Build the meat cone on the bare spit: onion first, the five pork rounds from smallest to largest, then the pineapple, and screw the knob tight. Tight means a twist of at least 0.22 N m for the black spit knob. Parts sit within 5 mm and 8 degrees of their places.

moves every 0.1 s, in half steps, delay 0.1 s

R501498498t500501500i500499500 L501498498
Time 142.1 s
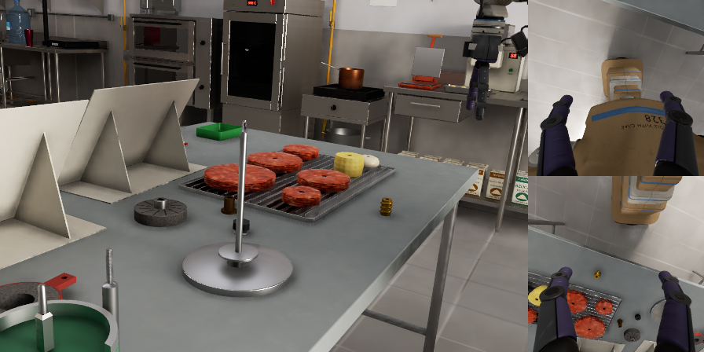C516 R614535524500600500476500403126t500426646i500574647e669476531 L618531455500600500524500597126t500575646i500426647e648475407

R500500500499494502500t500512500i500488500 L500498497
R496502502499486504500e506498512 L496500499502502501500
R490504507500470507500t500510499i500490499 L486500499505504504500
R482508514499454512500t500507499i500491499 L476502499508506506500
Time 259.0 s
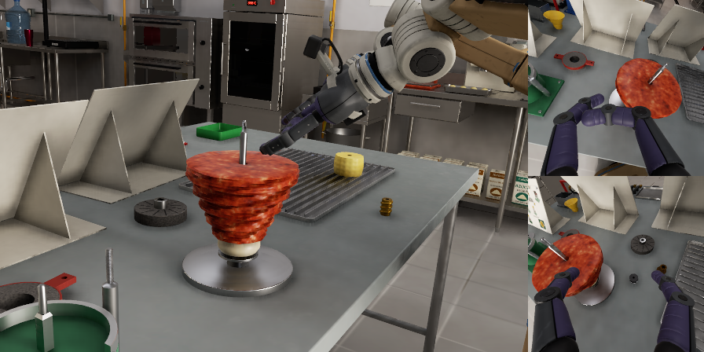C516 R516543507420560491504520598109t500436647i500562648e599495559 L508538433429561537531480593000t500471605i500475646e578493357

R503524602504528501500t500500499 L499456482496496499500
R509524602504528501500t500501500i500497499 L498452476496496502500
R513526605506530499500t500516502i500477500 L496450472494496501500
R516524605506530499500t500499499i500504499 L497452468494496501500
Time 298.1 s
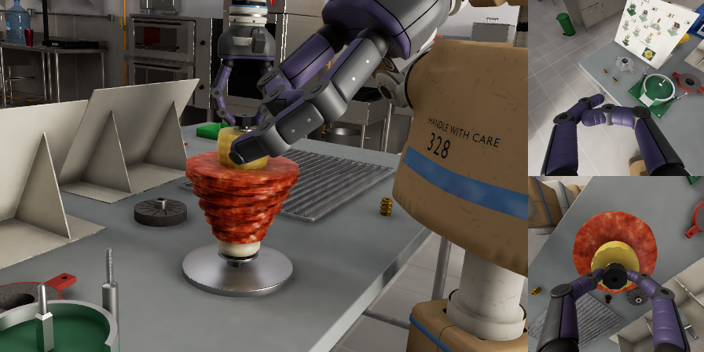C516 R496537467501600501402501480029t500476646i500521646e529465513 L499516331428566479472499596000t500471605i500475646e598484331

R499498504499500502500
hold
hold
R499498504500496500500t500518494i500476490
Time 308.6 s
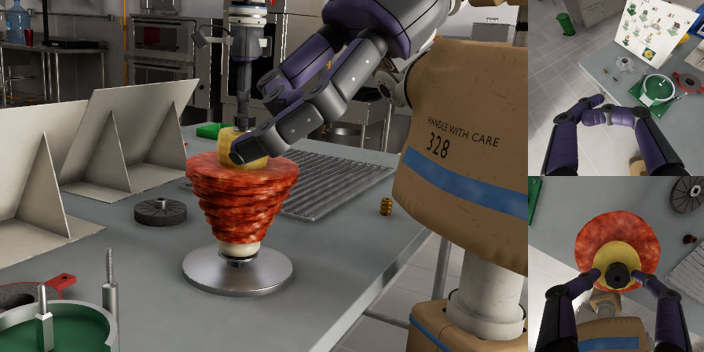C516 R495537467501600500489500599045t500469646i500530646e531462513 L499516331428566479472499596000t500471605i500475646e599484330

R500498503500394500500
R502498501500396500500e501500496
R503498502499402502500
R502500504498440499500
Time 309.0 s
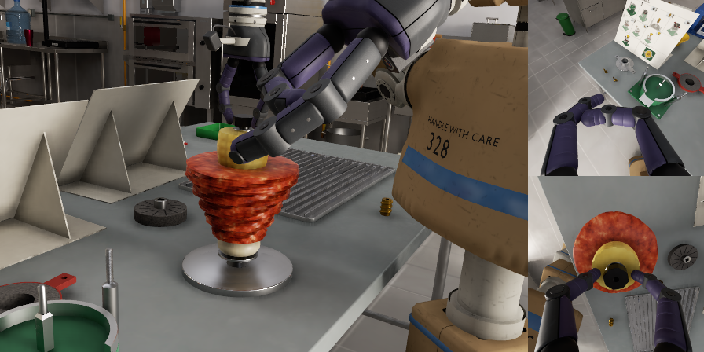C516 R495537467500600500422500562045t500469646i500530646e532462513 L499516331428566479472499596000t500472605i500475646e599484330

R502498504498480499500
R502498501500496500500
hold
hold
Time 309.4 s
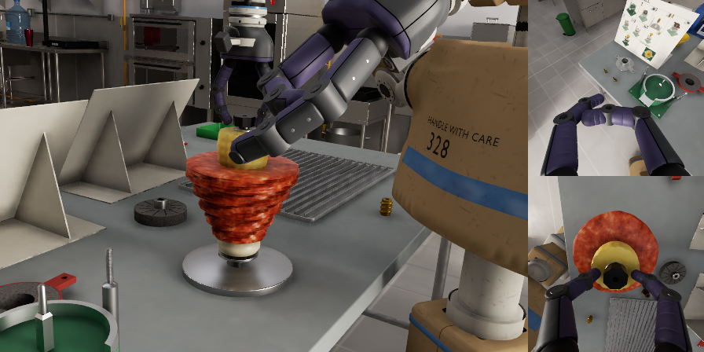C516 R495537467500600500412500547045t500469646i500530646e532462513 L499516331428566479472499596000t500471605i500475646e599484330

hold
R502498504
R501498506
R501498506
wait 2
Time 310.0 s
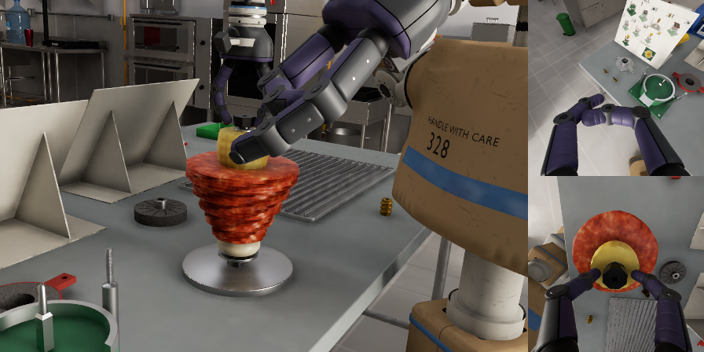C516 R495537467500600500412500547045t500469646i500530646e532462513 L499516331428566479472499596000t500471605i500475646e599484330

hold
R502498504500502500500t500505500i500494500
R502498504500504500500t500502500i500496500
R503498502500504500500t500512497i500482495
R502498501499512502500t500504500i500495500
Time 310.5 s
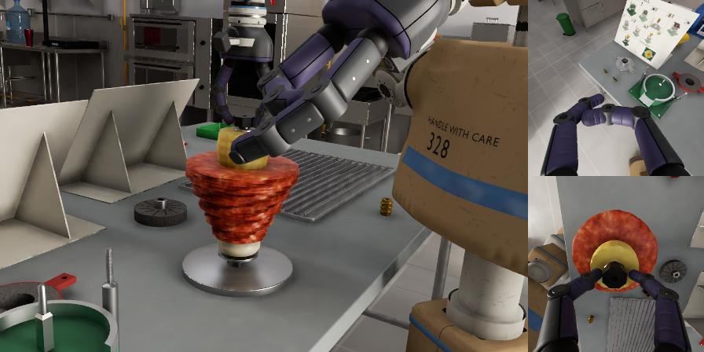C516 R495537467500600500413500549033t500474645i500523646e532462513 L499516331428566479472499596000t500472605i500475646e599484330

R500498503499548502500t500498501i500501501
R502498504500584500500t500510498i500486496
R502500504500602500500t500522492i500470487
R502500501500604500500t500530487i500460478
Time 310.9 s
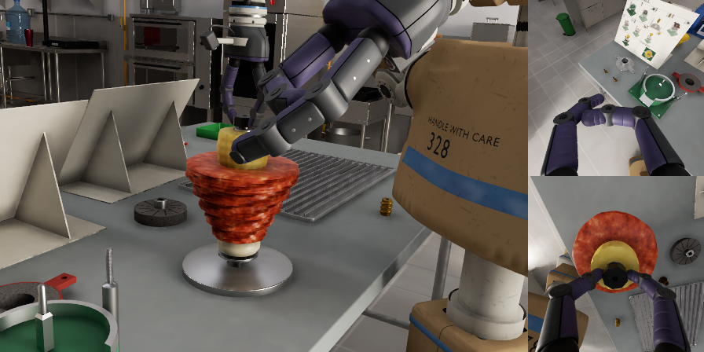C516 R495537468500600500442500582031t500474646i500522646e530463514 L499516331428566479472499596000t500471605i500475646e599484330

R502498501500604500500t500528487e495506494
R502498501500606500500t500529487i500459478e503500492
R502498501500606500500e502500494
R502498501500604500500t500528488
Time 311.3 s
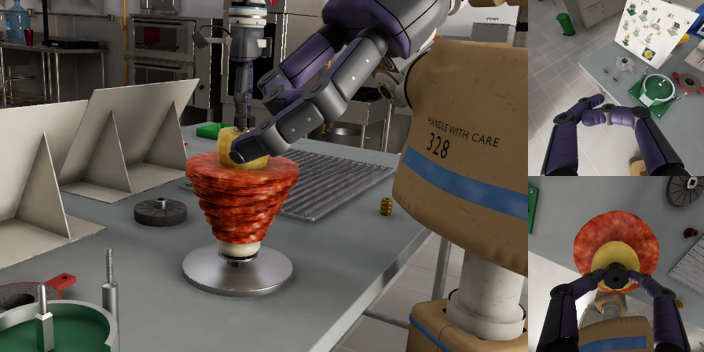C516 R495537468500600500517500599029t500477645i500522646e529464514 L499516331428566479472499596000t500472605i500475646e599484330

R502498501500606500500e499502494
R500498500500606500500e505496494
R501498498500604503500
R501498498500602503500t500526489i500460479e498502496
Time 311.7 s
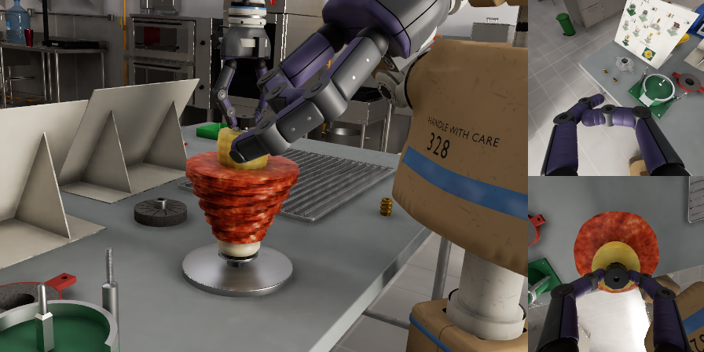C516 R495537468501600500583499556029t500477645i500523646e529464514 L499516331428566479472499596000t500471605i500475646e599484331

R501498498500604500500e501500496
R500498497500606500500t500524490i500461480e499502494
R500498497499604502500e498502496
R498498499499602502500e500502497
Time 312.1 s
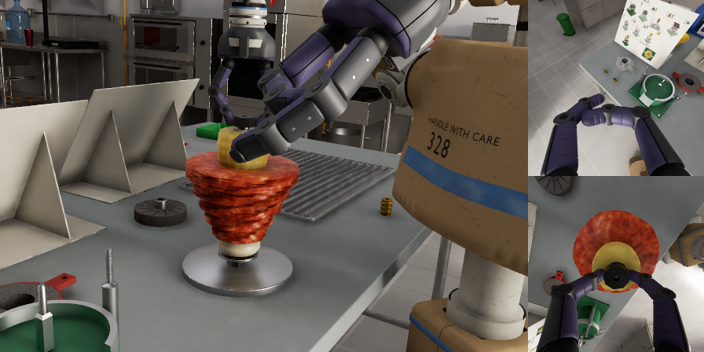C516 R496537468501600501598499481029t500477645i500523646e529465513 L499516331428566479472499596000t500471605i500475646e599484330

R497498498499606502500e501500496
R497498498500606503500e499500494
R497498498500604503500e496502495
R496498499499606502500i500462481e499502494
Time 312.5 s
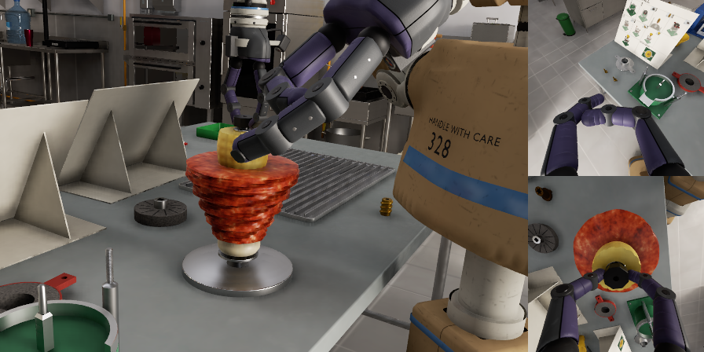C516 R496537468500600500556500417029t500477645i500522646e529464514 L500516331428566479472499596000t500472605i500475646e598484331

R496498499499606502500e498502496
R494498501500604500500e499502494
R494498501500606500500e502498494
R496498502500606503500
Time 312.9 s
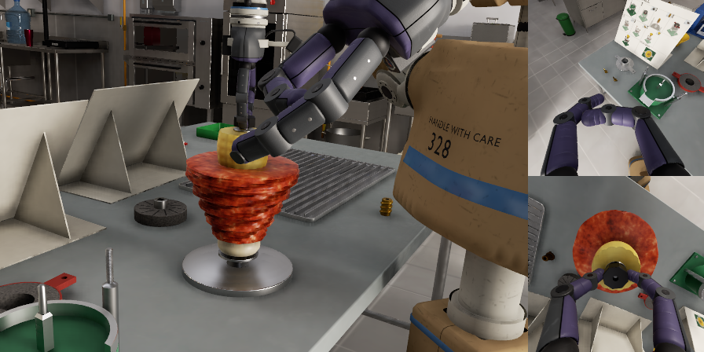C516 R496538467501600500480500402029t500476646i500522646e528465514 L499516331428566479472499596000t500471605i500475646e598484331

R495498504500606503500t500525490i500464482e498502499
R496500505500604500500e500502497
R496498505500604500500t500525490i500466483e498502496
R498498506500598500500
